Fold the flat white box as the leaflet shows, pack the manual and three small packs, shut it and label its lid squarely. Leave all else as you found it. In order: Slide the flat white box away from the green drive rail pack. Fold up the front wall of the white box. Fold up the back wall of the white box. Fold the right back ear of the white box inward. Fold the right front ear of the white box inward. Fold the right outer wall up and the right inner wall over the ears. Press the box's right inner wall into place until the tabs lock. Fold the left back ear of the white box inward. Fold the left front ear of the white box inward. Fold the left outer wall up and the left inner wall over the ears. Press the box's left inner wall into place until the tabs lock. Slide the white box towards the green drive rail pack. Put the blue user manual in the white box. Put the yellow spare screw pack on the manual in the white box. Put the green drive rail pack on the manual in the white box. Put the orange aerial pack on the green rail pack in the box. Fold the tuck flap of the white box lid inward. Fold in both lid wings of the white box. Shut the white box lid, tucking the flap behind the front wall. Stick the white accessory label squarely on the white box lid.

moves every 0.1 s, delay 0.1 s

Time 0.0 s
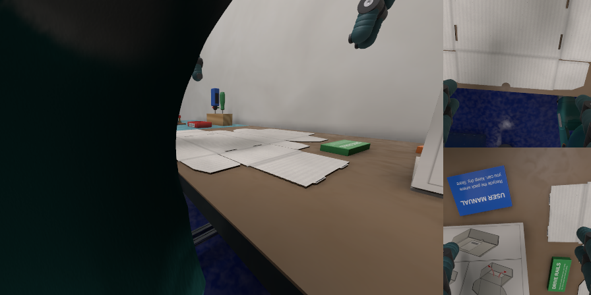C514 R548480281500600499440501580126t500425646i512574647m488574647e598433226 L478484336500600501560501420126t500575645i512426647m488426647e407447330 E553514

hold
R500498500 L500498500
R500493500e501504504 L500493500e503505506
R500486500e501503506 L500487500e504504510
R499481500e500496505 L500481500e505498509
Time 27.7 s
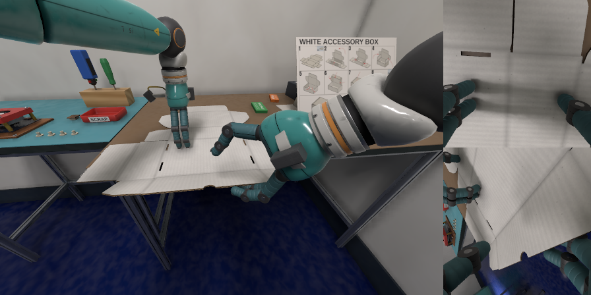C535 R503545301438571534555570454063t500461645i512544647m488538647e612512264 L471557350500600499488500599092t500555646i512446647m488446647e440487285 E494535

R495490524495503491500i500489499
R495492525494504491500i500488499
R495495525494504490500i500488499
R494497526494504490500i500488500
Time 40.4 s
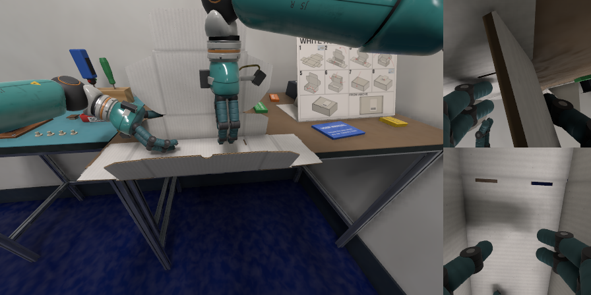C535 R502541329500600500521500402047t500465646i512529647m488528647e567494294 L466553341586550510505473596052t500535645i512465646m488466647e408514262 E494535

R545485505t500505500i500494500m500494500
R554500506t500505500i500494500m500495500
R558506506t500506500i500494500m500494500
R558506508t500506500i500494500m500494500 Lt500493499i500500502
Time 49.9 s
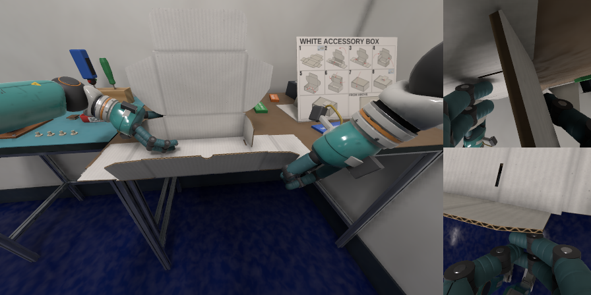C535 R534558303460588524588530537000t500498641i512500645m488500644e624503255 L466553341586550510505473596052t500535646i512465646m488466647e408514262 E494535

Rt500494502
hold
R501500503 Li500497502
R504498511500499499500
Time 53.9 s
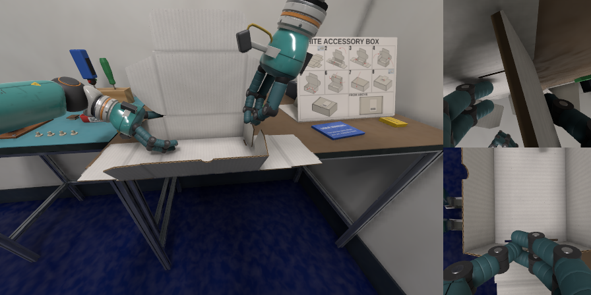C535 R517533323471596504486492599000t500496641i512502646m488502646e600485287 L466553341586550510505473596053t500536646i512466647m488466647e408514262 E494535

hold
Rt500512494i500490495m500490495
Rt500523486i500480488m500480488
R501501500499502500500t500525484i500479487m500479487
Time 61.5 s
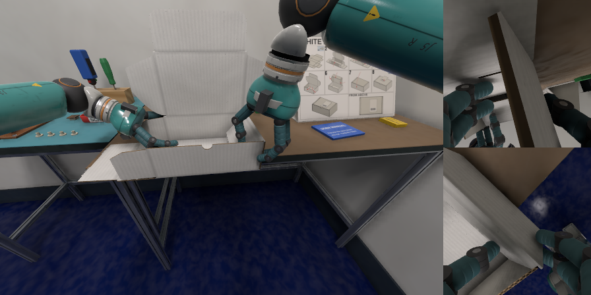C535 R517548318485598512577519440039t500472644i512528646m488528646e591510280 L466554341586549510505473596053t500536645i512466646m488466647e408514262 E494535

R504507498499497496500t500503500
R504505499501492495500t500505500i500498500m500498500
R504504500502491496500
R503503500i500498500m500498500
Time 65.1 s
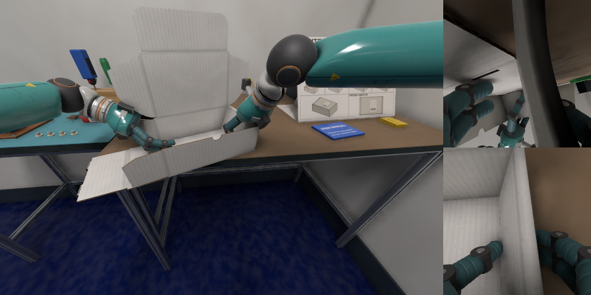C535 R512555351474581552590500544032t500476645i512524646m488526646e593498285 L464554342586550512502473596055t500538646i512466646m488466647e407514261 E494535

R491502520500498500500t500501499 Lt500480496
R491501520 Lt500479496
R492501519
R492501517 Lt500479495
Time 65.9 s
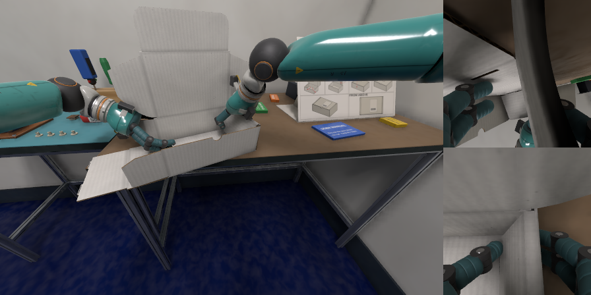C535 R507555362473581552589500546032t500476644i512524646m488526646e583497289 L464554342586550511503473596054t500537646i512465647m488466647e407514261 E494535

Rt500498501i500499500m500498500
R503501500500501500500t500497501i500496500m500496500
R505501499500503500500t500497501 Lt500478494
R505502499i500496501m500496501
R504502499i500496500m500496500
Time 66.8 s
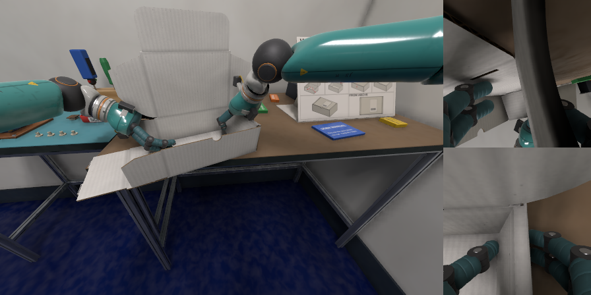C535 R509556361475581552590500543029t500471646i512517647m488518647e585498289 L465554342586550511504473596054t500536646i512465646m488466647e408514262 E494535

R502501501i500495500m500495500 Lt500477494
R502501501i500500499m500495500 Li500493502
R502501500i500501500m500495500
Rt500510498i500494498m500496498
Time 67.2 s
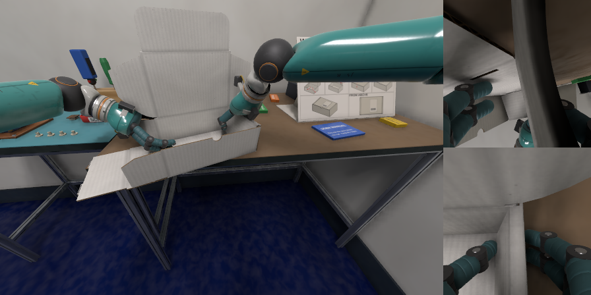C535 R510556361474581552590501543027t500470646i512515647m488514647e585498289 L465554342586550511504473596054t500536646i512465646m488466647e408514262 E494535

Rt500520494i500486495m500489495
Rt500529489i500480492m500483492
Rm500482492
Ri500480492m500482492 Li500494503
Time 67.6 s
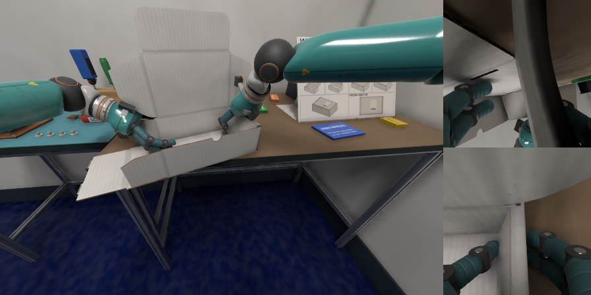C535 R510556361475581552590500543019t500476645i512512646m488511646e585498288 L465554342586550511504473596054t500536646i512465646m488466647e408514262 E494535

Rm500482492
Rt500520492i500482492
Rt500519492i500481491m500483492
Rt500515494i500482492m500484493
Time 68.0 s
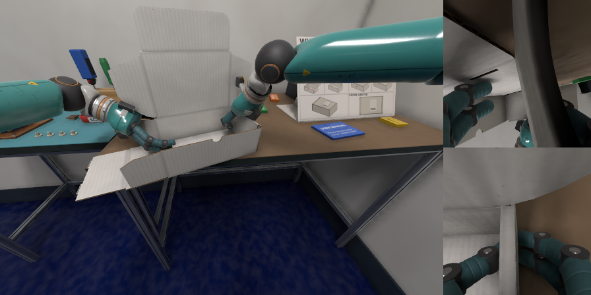C535 R511556362476581553591500542004t500485642i512506644m488506644e585498288 L465554342586550510504473596054t500536646i512465646m488466647e408513262 E494535

Rt500513495i500483493 Li500495503
R497499499502500502500t500511496i500485494m500487494 Lt500477494
R499499499505500503500t500510496i500486494m500488494
R501500499507501504500t500509496i500488494m500489495
R502500500507501504500t500509497i500489495m500490496
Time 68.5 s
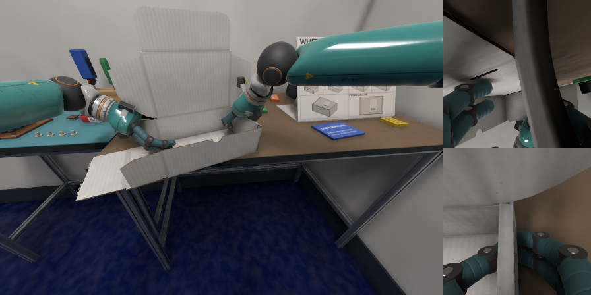C535 R511556362475579555591500542004t500484643i512505645m488505645e587499287 L465554342586550510504473596054t500536646i512465647m488466647e408513262 E494535

R502502500505500503500t500508497m500491496
R501506500t500505498i500493497m500495498
R500509500 Li500496503
R500512500t500507497i500492496 Li500496502
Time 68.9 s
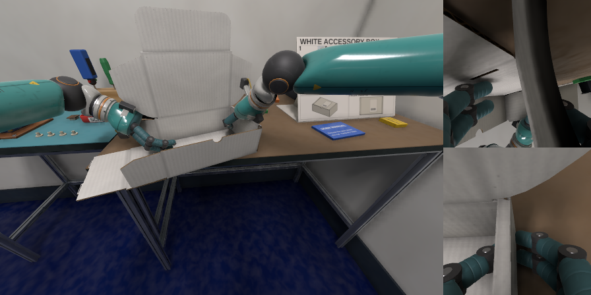C535 R512556362472575560591501541005t500483644i512505645m488504644e589501286 L465554342586551510504473596054t500536646i512465647m488466647e408513262 E494535

R500515500t500509497m500494497
R500518500t500510496
R501518500t500511496i500491496m500492497
R501518500
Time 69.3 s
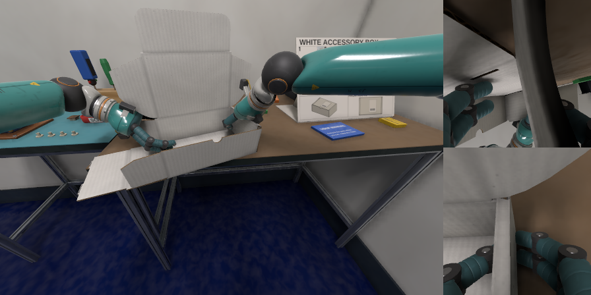C535 R512557362472575559591501542005t500483643i512505645m488505644e589501286 L465554342586551510504473596054t500536646i512465647m488466647e408513262 E494535

Lt500476493
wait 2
R501512501
R502507502
R502503503504502500500
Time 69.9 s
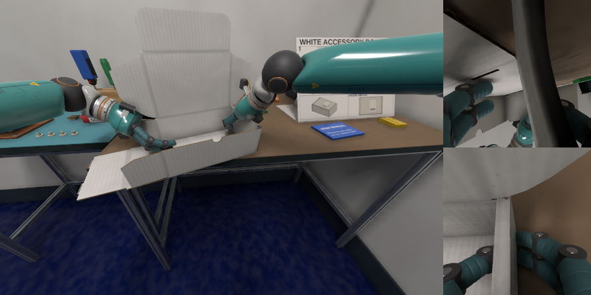C535 R512556362472576559591501542005t500483643i512505645m488505644e589500286 L465554342586550510504473596054t500536646i512465646m488466647e408513262 E494535

R502499503504503499500 Lt500475494
R501498502505505496500
R500498501506507494500
R499501501505506496500i500494497m500495497 Li500497503
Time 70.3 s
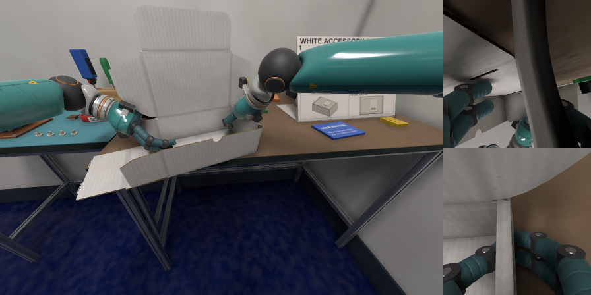C535 R512555361478575562593496538005t500481644i512503645m488503644e588501286 L465553342586551510504473596053t500535646i512464646m488466647e408513262 E494535

R499505502504504498500i500495498m500496498 Lt500476493
R499510502t500514495
R499514502 Li500498502
R499517501503504498500
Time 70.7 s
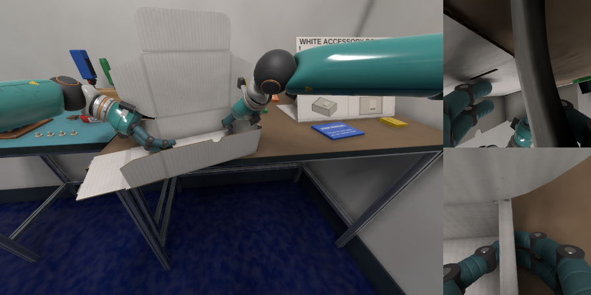C535 R512556362480575563593494536005t500481644i512503645m488503644e587502286 L465554342586551510504473596053t500535646i512464647m488466647e408513262 E494535

R499520501504504498500t500513496i500493497m500494498 Li500498502
R499520502
Li500498502
Rt500512495
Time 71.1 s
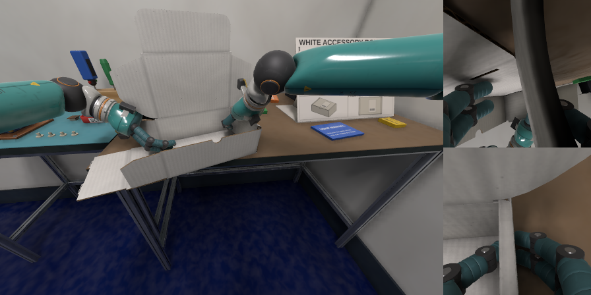C535 R512556362480576562593495536005t500481644i512503645m488503645e586502287 L465554342586551510504473596053t500536646i512465647m488466647e408513263 E494535

hold
R499520502
hold
Rt500515494i500491496m500492496
R500521502t500524489i500484492m500486492
R501522502t500526488i500483491m500484491
R502522502t500526487i500483490 Li500498503
R502523502
hold
Li500498502
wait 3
Rt500521491i500487493m500488494 Lt500474493
Rt500515495i500491496m500492497
Rt500511497i500495498m500496498
Rt500508498i500497499m500498499
Rt500506498i500498499m500499499
R502523502t500505499i500499500m500499500
Rt500504499i500499500m500500501
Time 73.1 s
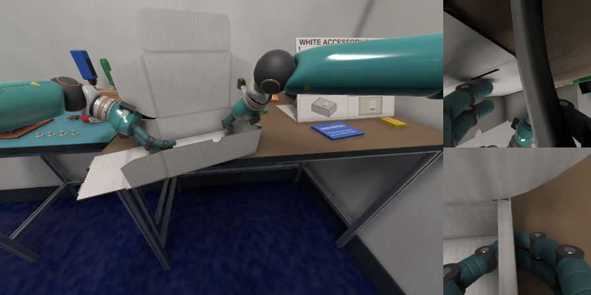C535 R513556362480576562593495536007t500480645i512503646m488504645e586501287 L465554342586551510504473596053t500536646i512465647m488466647e408514263 E494535

Ri500500501m500501500
Rt500504499m500501500
Rt500503499m500501500
Ri500500499 Lt500475494i500497502m500498500
Rt500503500m500501501 L503516495
Ri500501500 Lt500476494i500495501m500497500
L504516496t500477494i500494501
Rt500503499
L503515496t500478495i500494502
Lt500479495
Lt500480495i500494502
Li500494502
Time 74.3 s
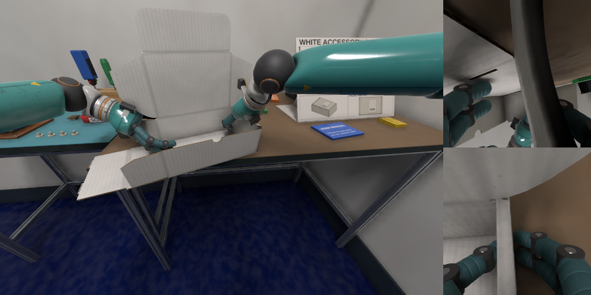C535 R513556362481576562593494536009t500479645i512504646m488505646e586501287 L465554342586550511504473596055t500535645i512464646m488463647e408514263 E494535

R500502502500500500500 L500502502500500500500t500481495
Lt500482495i500493502
Lt500485496
Lt500491497i500499501
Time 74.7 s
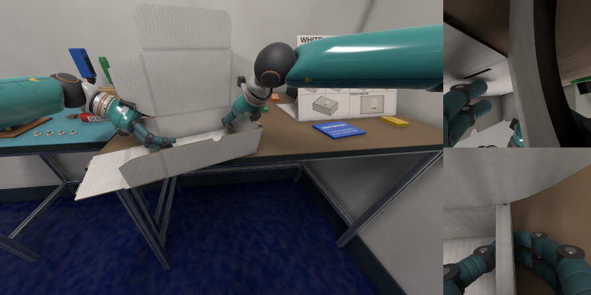C535 R512555361480578559593495537009t500479645i512504646m488505646e587500287 L465552343586551511503474596050t500528644i512458647m488463647e408513262 E494535

Lt500494499i500501501
Lt500497499i500502500
Lt500499500i500503500
Lt500501500i500504499
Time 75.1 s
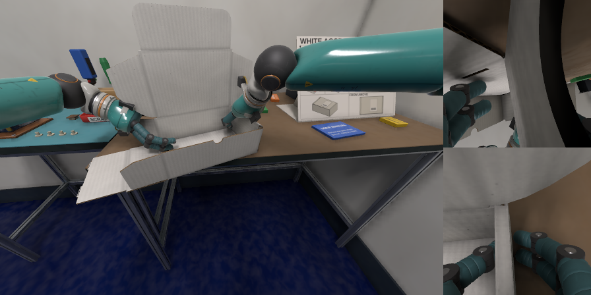C535 R513555362480576562593495536009t500478645i512504646m488505646e587500287 L465552343586550511504473596050t500527644i512458648m488463647e408513262 E494535

R501513499502502499500 L502511496t500503500i500505499
R502524498504504498500 L504518493500502500500t500504500
R501527496504504498500 L505519492t500503501i500503500
R501528495t500505499 L504519495t500502501i500501500
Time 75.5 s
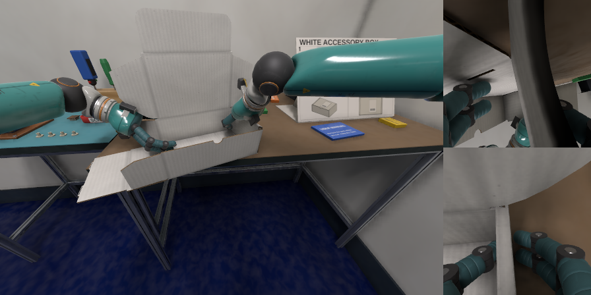C535 R513556363482574564594493534011t500477645i512504646m488505646e586502287 L465554342586550511504472596054t500535644i512464646m488463647e408514262 E494535

L504518498500501501500
Lt500498500i500496501
R500527496 Li500495502
Lt500496500i500493503
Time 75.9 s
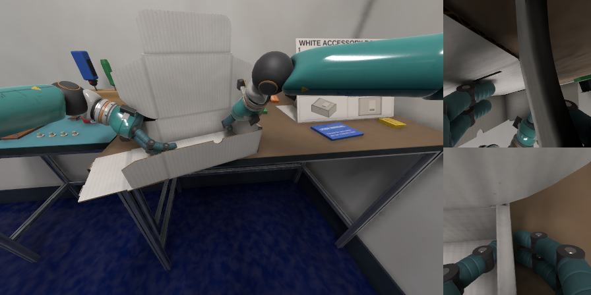C535 R513556363482576563593493535010t500478645i512504646m488505646e585502287 L466555341586549510504473596057t500540645i512468644m488463647e408515262 E494535

Lt500495500i500492504
Lt500494500i500490504
Li500489504
Lt500493500i500488504
Li500487504
Lt500493500i500486504
Li500485504
Lt500493500i500484504
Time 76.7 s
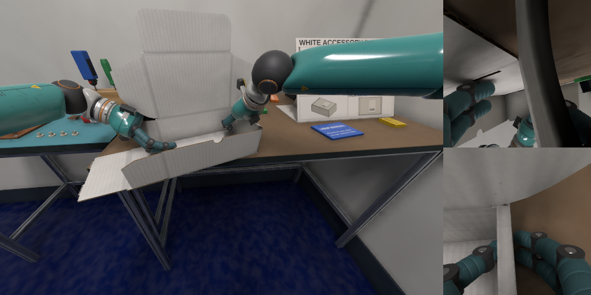C535 R513556363482576563593492535010t500478645i512504646m488505646e586501288 L465554341586549510504473596057t500539646i512468645m488463647e408514263 E494535

Li500483504
Li500482504
Li500482504
Lt500494499i500481503
Li500480503
Li500479503
Li500478503
Li500477502
hold
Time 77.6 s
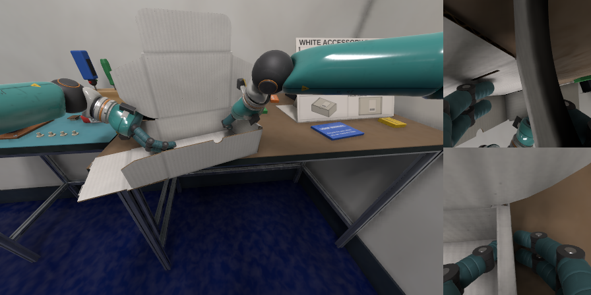C535 R513556363482576563593493535010t500478645i512504646m488505646e586501288 L465554341586550510505473596056t500538646i512467646m488463647e408514263 E494535

Lt500495499i500476502
Li500475502
Li500474501
hold
Li500473501
R501527496 Lt500496499i500473501
Li500472500
Li500471500
hold
Lt500497500i500471500
Li500470500
Lt500498500
Li500469500
L504518497
Lt500499500
Li500468499
hold
Li500467499
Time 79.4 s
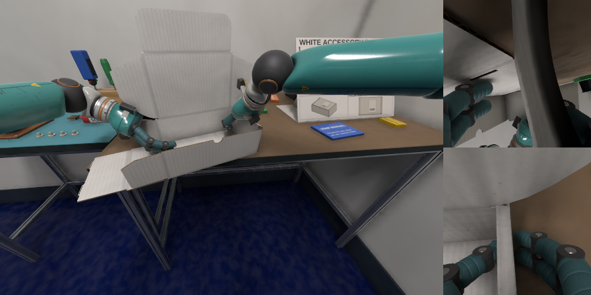C535 R513556363482576563593493535010t500478645i512504646m488505646e586501287 L465554342586550510505472596057t500538645i512465646m488463647e408514263 E494535

hold
Lt500499500i500467499
hold
Lt500500499i500466499
hold
Li500466498
Li500465498
Lt500500501
hold
Li500465498
hold
hold
hold
Li500465498
Li500464498
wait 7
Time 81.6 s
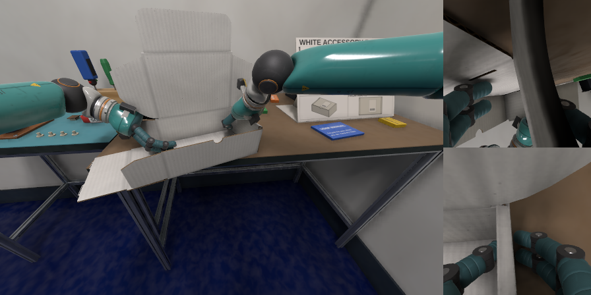C535 R513557362482576562593493535009t500478645i512504646m488505646e586501287 L465554342586550510505472596057t500538646i512465646m488463647e408514263 E494535

hold
Li500464497
Lt500500499
hold
hold
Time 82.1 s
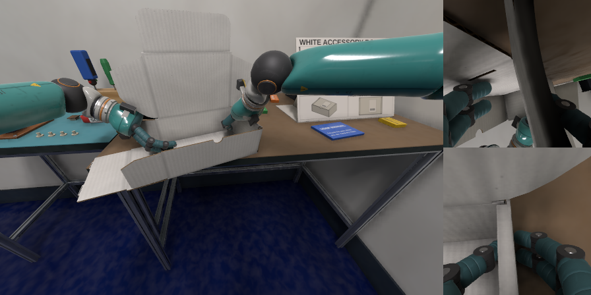C535 R513557362483576562594493535009t500479645i512504646m488505646e585502287 L465554342586550511504472596058t500538645i512464645m488463647e408514263 E494535

Lt500499500
Li500464498
hold
hold
Li500465498
hold
hold
hold
Lt500499501
Li500466499
hold
hold
hold
hold
hold
Lt500500499i500467499
hold
hold
hold
Lt500499500
hold
hold
Li500468499
hold
Li500468500
hold
hold
hold
Li500468500
hold
hold
hold
Lt500498501
hold
hold
hold
hold
hold
Lt500499499i500469500
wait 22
Li500468500
hold
hold
hold
hold
hold
Lt500498500
hold
hold
hold
hold
hold
Li500468499
hold
hold
R502523498505502500500t500507498i500497499m500497499
R502519499505501501500t500512496i500494497m500494497
R502515500504500502500t500513495i500493496m500492496
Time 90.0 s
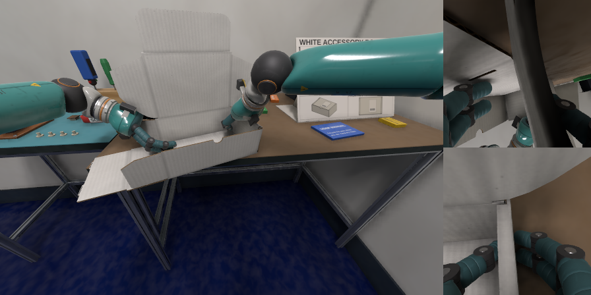C535 R513557362482576562593493535009t500479645i512504646m488505646e585501287 L465554342586550510505472596057t500538646i512464646m488463647e408514263 E494535

R502511501504500502500t500513496i500493497
R503507502505500502500t500512496
R503504502504499503500
R502503503504499503500t500512495
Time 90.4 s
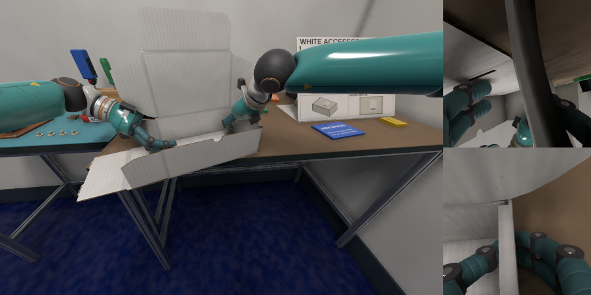C535 R512556362480576561593495537005t500481645i512503645m488503645e587501287 L466553342586550510505472596057t500538646i512464646m488463647e408514262 E494535

Ri500491496m500493497 Lt500499500
hold
hold
R506504495502503502500t500514495m500492497
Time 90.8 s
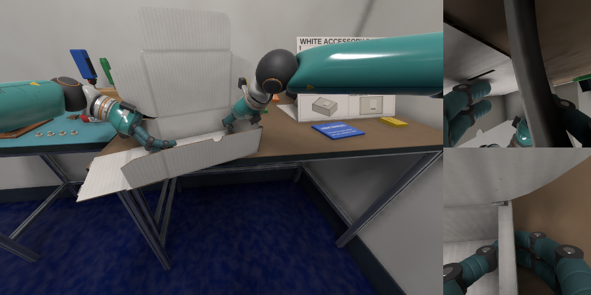C535 R512556362479575562593496537005t500481645i512503646m488503645e587501287 L466553342586550510505472596057t500538646i512463646m488463647e408514262 E494535

R510504488502508502500t500515494i500490495 Lt500500499i500470500
R510504484502510502500m500491496
R509504482503510502500 Lt500501500
R507504481503510501500 L500519495
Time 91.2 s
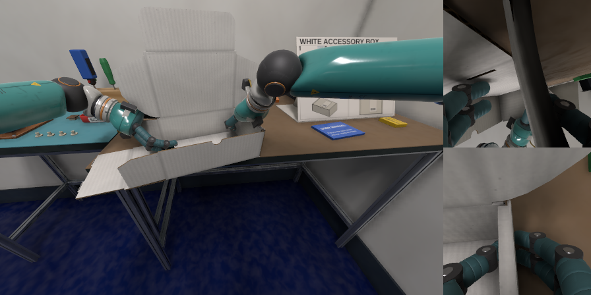C535 R515556357484575564596497528005t500481645i512503646m488503645e589503285 L466553342586549510505472596058t500537645i512462646m488463647e408514262 E494535

R505504480502511501500 Li500472499
R503504480502511501500 Li500473499
R501504481503509501500 Li500474499
R498504487503505501500 Li500475499
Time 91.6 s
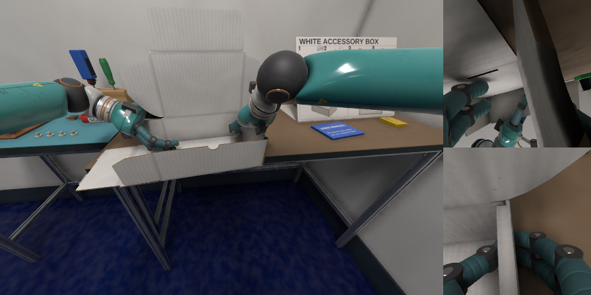C535 R519556349495575565599497511005t500482645i512503646m488504646e590508281 L467553341587549510504473596060t500538645i512460647m488463647e408514262 E494535

Li500477499
R495504498503501500500 Li500479498
hold
Li500481499
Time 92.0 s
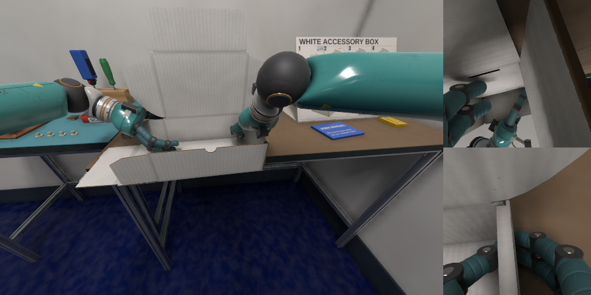C535 R520556347497575566600498508005t500482645i512503646m488504646e591508281 L467553341587548509504474596060t500538645i512458647m488463647e408514262 E494535

Rt500510496i500492496m500492496 Li500482499
R495503497503498500500t500504499i500497499m500497499 Li500483500
R495502495503497501500t500499500i500501500m500501500
R495501494502496502500t500497500i500502500m500502500 Li500484500
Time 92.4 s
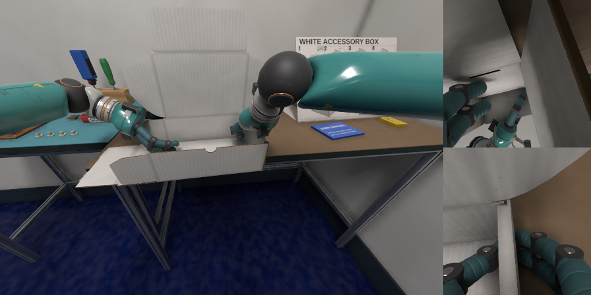C535 R520556347495575566600498509006t500482645i512505647m488506646e591508281 L467553341587548509504474596060t500538645i512458647m488463647e409514262 E494535

R496501494502496502500t500496500i500502499m500502499 Li500485500
Rt500495500i500502499m500502499 Li500486500
R497502499t500491500i500515498m500514499 Li500487500
R497502500500499500500t500495500i500517498m500516499
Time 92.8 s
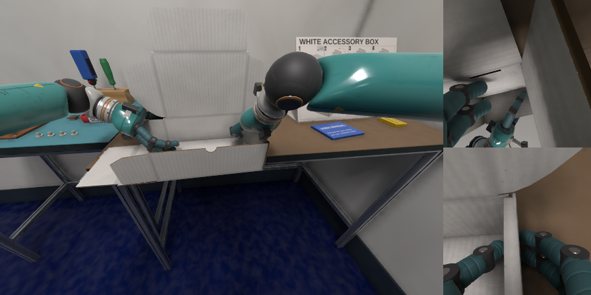C535 R519555345491574567599500513018t500476645i512511647m488512646e594508280 L467553341587548509504474596060t500538645i512459647m488463647e409514262 E494535

R498501500t500499500i500514499m500513500 Li500488501
R499492498499500499500t500503500i500505500m500505500
R500480495i500500501 Li500489501
R500469493498501498500m500499500
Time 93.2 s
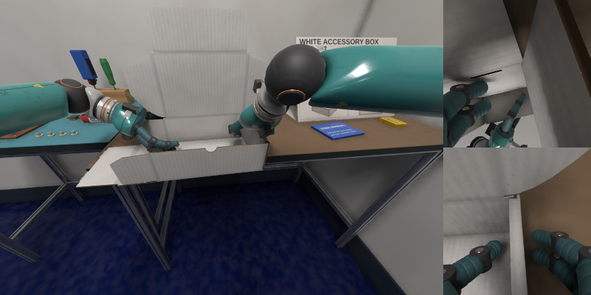C535 R519552344491574566599499513032t500475645i512524646m488524646e594507280 L467553341587548509504474596060t500538645i512460647m488463647e409514262 E494535

R499466491496501497500t500494500i500505501m500505501 L495518498t500503500i500487501m500497500
R492467492494502497500t500490500i500510500m500510500 L496512497
R482474494492503496500i500509500m500509500 L497505496502499503500
R464490498490503495500t500494500m500506500 L496498495502498502500t500501500
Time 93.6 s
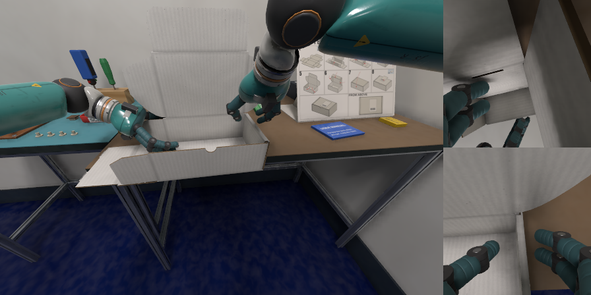C535 R517537339496579561599497511043t500470645i512529647m488529647e593500284 L467553340586549510504474596062t500540645i512461647m488461647e408514261 E494535

R452508500489503494500e441490520 L493491494i500485500
R462530500492502495500e454496511 L482484494i500491499
R481545500496501497500 L471480495i500506499
R495548499 L462480493i500511499
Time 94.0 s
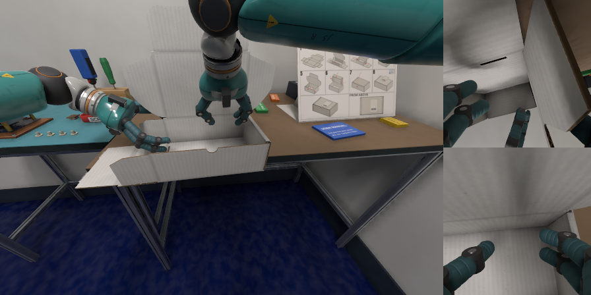C535 R501543339504586551599490508050t500466645i512533646m488533647e573496292 L462548338586550512503472596070t500541645i512448647m488461647e402514257 E494535

R499538500499500500500 L455476493500500500500t500496500i500501500m500504500
R500525500 L450480492t500495500i500504500m500505500
R500517499 L450489491501500500500t500495500i500505500m500505500
R501512499 L459505494506504503500t500495500i500504500m500505500
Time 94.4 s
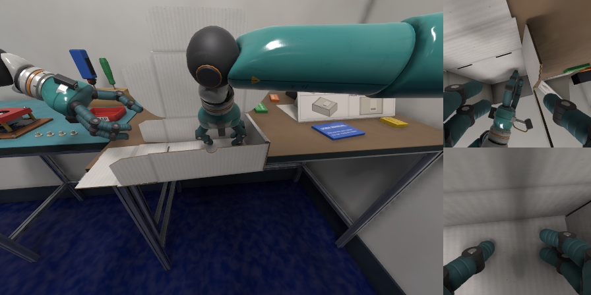C535 R500557339505586551599490508049t500467645i512533646m488533647e569503290 L439537334585550513503471596059t500537645i512456647m488465647e390507252 E494535

R502515499 L470518500512508505500t500495500i500505500m500505500
R502518499 L486518507517511507500t500495500i500505500m500505500
R503521499t500497501 L497514511521512509500t500495500m500505500
Rt500495502 L501510513522512509500t500495500i500505500m500505500
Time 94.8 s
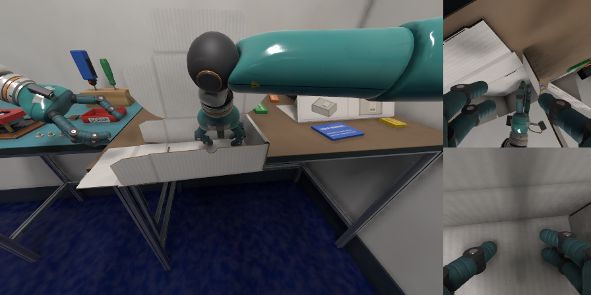C535 R500557340504586552599491508048t500469644i512533646m488535646e569503290 L431543335583555513518453586050t500532645i512461647m488469647e390506254 E494535

R504521499 L500509514522512509500t500495500i500505500m500506500
Rt500493503m500497502 L501509515522513509500t500495500i500505500m500506500
L501509515522513509500t500495500i500505500m500506500
Rt500491503m500496502 L501507514522513509500t500495500i500505500m500506500
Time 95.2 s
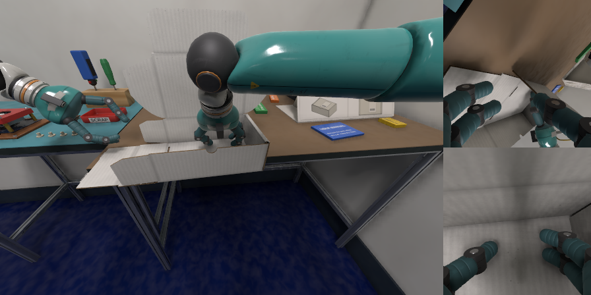C535 R499557340503586552599491508047t500470644i512533646m488536646e569503290 L431547341578560517540431561038t500526645i512466647m488476647e393506257 E494535

Rm500495502 L501507514522513509500t500495500i500505500m500506500
Rt500490503 L501508514522513508500t500495500i500506500m500506500
Rt500489503 L501509514522512508500t500495500i500506500m500506500
Rt500489503m500495501 L500508514523512509500t500495500i500506500m500506500
